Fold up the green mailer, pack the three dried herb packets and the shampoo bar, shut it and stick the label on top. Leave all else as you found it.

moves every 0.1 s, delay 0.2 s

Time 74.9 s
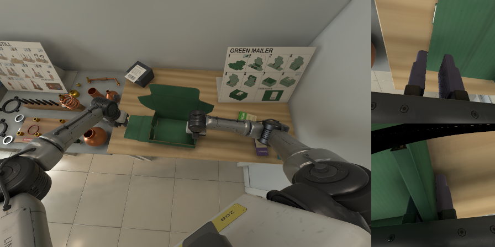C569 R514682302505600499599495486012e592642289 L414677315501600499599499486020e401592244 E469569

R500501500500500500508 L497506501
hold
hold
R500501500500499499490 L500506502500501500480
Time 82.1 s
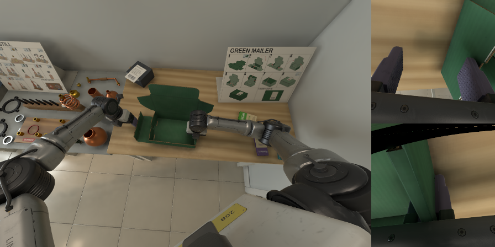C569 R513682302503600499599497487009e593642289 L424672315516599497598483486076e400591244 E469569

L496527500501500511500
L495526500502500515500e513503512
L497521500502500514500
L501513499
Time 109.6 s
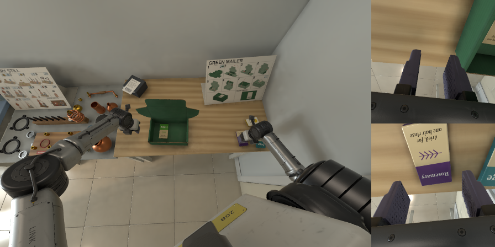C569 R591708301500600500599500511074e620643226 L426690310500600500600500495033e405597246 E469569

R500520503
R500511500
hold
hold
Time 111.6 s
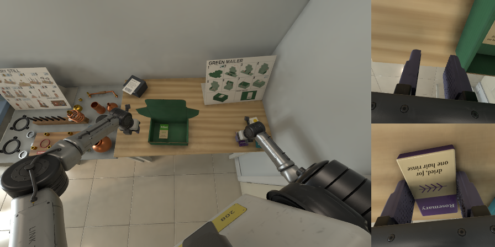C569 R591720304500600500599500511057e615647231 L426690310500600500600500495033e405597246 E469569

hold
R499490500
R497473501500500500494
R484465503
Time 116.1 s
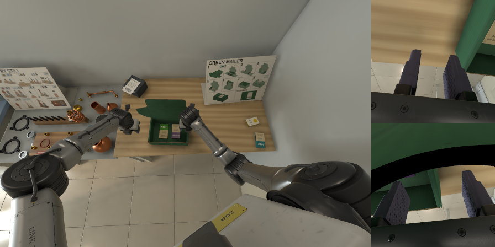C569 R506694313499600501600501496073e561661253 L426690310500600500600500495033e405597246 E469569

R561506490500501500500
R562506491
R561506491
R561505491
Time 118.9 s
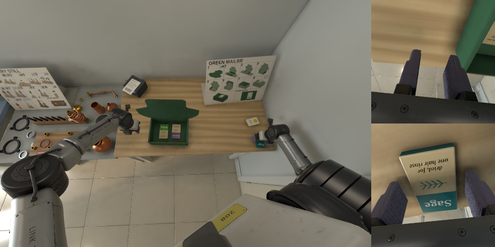C569 R620719301500600500600500490081e623641226 L426690310500600500600500495033e405597246 E469569

hold
hold
R500500500500500500494
hold
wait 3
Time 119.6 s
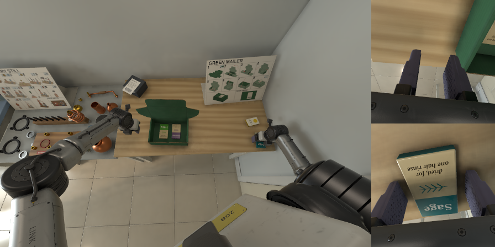C569 R620720301500600500600500490078e622641226 L426690310500600500600500495033e405597246 E469569

R500500500500500500494
hold
R500500500500500500494
hold
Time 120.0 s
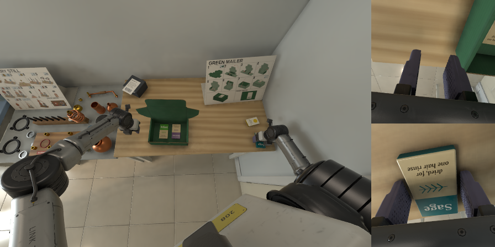C569 R620720301500600500600500490069e622641226 L426690310500600500600500495033e405597246 E469569

R500500500500500500494
hold
R500500500500500500494
hold
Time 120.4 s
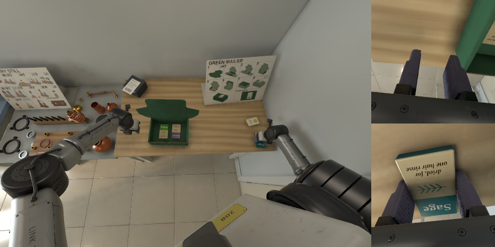C569 R620720301500600500600500490057e622641226 L426690310500600500600500495033e405597246 E469569

hold
R500497500
R498482500500500500494
R493467501
R474468504500499500500
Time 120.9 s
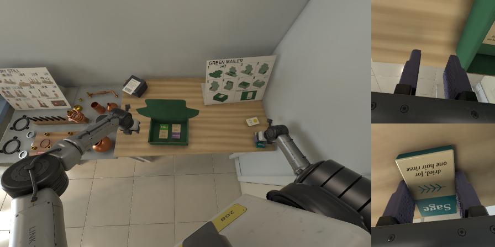C569 R620720301500600500600500490055e623641226 L426690310500600500600500495033e405597246 E469569

R452477507
R438486508
R436490508499499500500
R437491508
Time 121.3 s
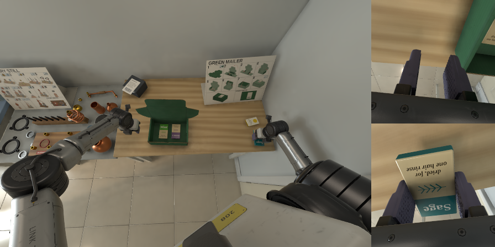C569 R606707303500600501600500491055e621642226 L426690310500600500600500495033e405597246 E469569

R436491508500499500500
R436492508
R437492508
R437491509500499501500
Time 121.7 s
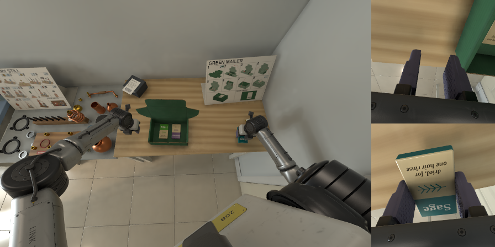C569 R582704306501600500600499492055e613649231 L426690310500600500600500495033e405597246 E469569

R437491508
R437492508500499500500
R437492508500499500500
R437491508
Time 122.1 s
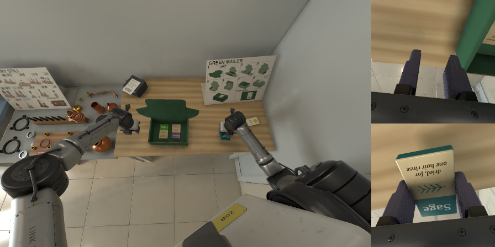C569 R556700310500600500600500493055e598656240 L426690310500600500600500495033e405597246 E469569

R436491508500499501500
R437492508
R437492507500499500500
R436494506500499500500
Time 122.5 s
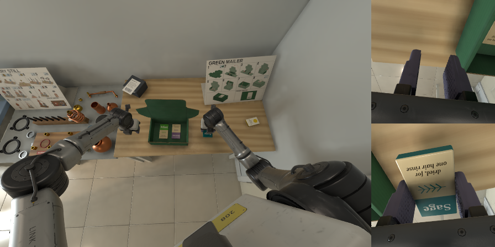C569 R529697314500600500600500494055e579661250 L426690310500600500600500495033e405597246 E469569

R436497504500499500500
R437502502
R442510501500499501500
R460530500
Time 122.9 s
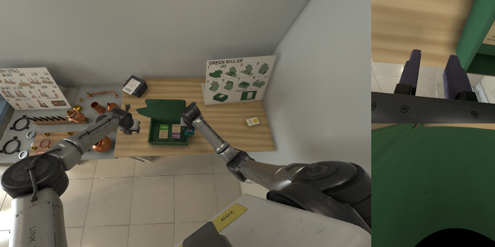C569 R499695317500600500600500496055e552659259 L426690310500600500600500495033e405597246 E469569

R482548500
R497550500
R501538500
R501520500
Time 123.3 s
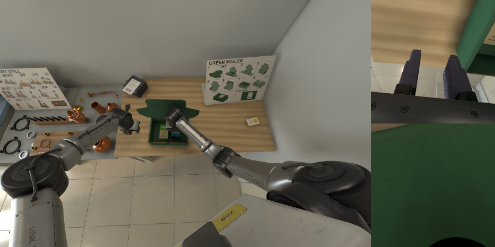C569 R484709317500600499600500497055e543657262 L426690310500600500600500495033e405597246 E469569

hold
hold
hold
hold
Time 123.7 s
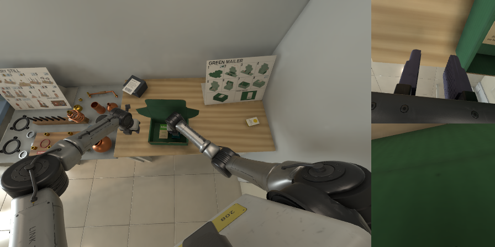C569 R484716317499600500600501497055e543657261 L426690310500600500600500495033e405597246 E469569

hold
R501500500
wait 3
R500500500500500499518
hold
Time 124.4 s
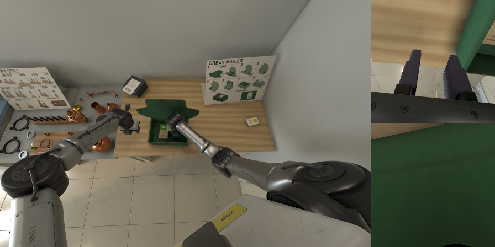C569 R484716317499600500600500497055e543657261 L426690310500600500600500495033e405597246 E469569

hold
hold
hold
hold
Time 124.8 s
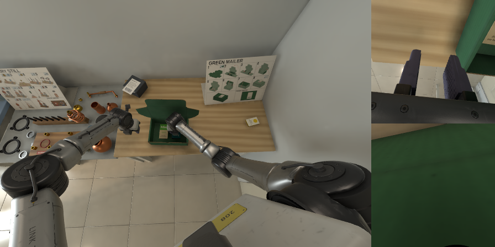C569 R485716317500600500600500497056e543657262 L426690310500600500600500495033e405597246 E469569

hold
hold
R500491500
R500474500
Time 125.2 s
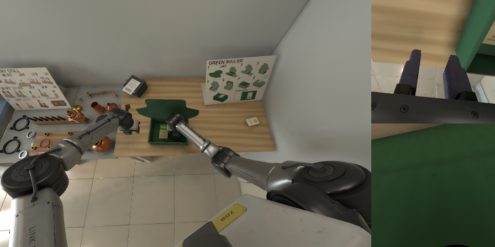C569 R484716317500600500600500497073e543657262 L426690310500600500600500495033e405597246 E469569

R503458500
R508448500
R522454498500505500500
R541473497500513500500
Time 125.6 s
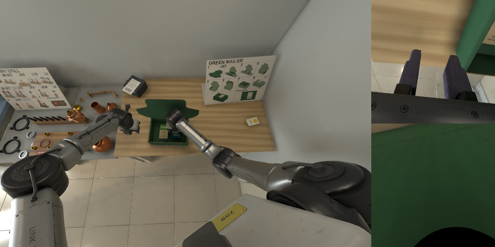C569 R486701317500600500600500497073e545658260 L426690310500600500600500495033e405597246 E469569

R557491495500518500500
R563499495500519499500
R562501495500519499500
R561502495499518500500
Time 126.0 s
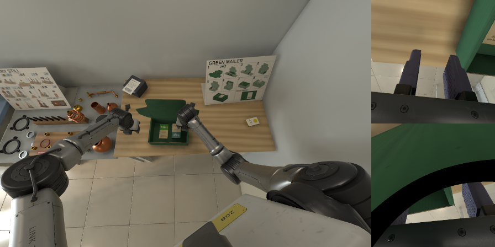C569 R507693315500600501597500475073e557661252 L426690310500600500600500495033e405597246 E469569

R562503496499518500500
R563503499500518499500
R561504504500518499500e528498486
R560507510500518499500e525497493
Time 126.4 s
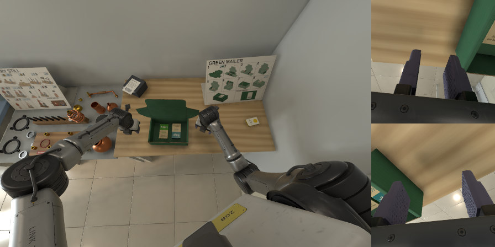C569 R533694313500600500587500450073e570662242 L426690310500600500600500495033e405597246 E469569

R559508515500518500500e521497498
R558508516500518500500e518498501
R559508517500518499500e517497503
R558509517500518499500e516497505
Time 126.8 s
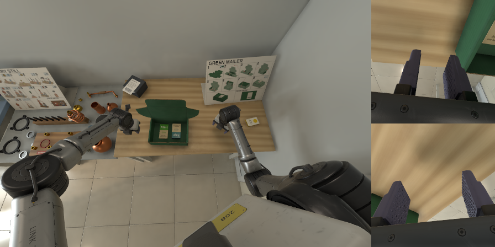C569 R555697317500600500573500432073e578662240 L426690310500600500600500495033e405597246 E469569

R558508516500518500500
R558508516500518500500
R559508516500518499500
R558508517501518499500
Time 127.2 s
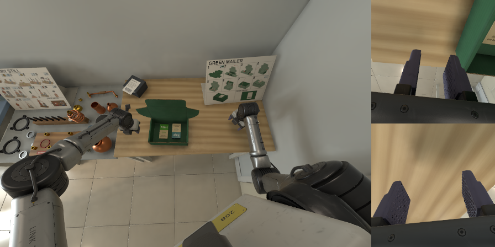C569 R580700324499600500552500415073e585660242 L426690310500600500600500495033e405597246 E469569

R552507515501516500500
R540505511500512500500
R525504507500507499500
R510502503500503499500
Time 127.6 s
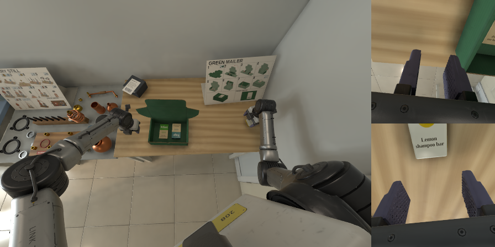C569 R604704331499600500528500404073e592658250 L426690310500600500600500495033e405597246 E469569

hold
R499500500
hold
R502504501500500500508
